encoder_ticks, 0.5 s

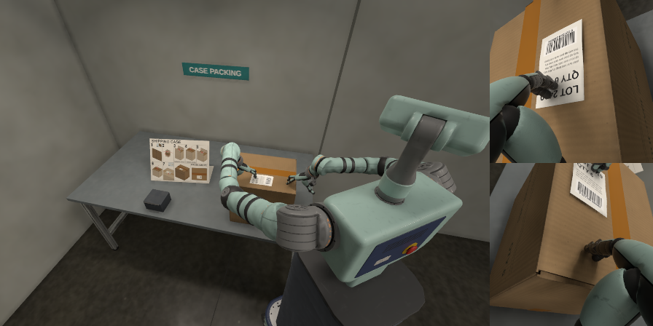R joints 46 37 -61 113 66 -93 77, 393 -55 323, -15 -8 -99, 87 46 -17, 81, tips 12 -32 89, 18 111 91, 3 110 90. L joints 56 29 -35 52 104 -99 -38, 554 190 328, 0 22 -98, -4 97 22, 81, tips 13 31 89, 18 -110 90, 3 -110 91. Torso joints 447. Base. Camera -248 485 1157, 72 -27 -64, -36 -93 0
2577,2468,1358,3331,2799,984,2927,81,12,-32,89,18,111,91,3,110,90,2683,2375,1647,2640,3231,921,1617,81,13,31,89,18,-110,90,3,-110,91,447,0,0,2048

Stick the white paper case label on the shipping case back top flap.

2572,2464,1354,3317,2794,995,2916,81,12,-32,88,18,110,90,3,111,91,2668,2343,1599,2737,3187,932,1738,81,13,31,89,18,-110,89,2,-112,92,447,0,0,2048
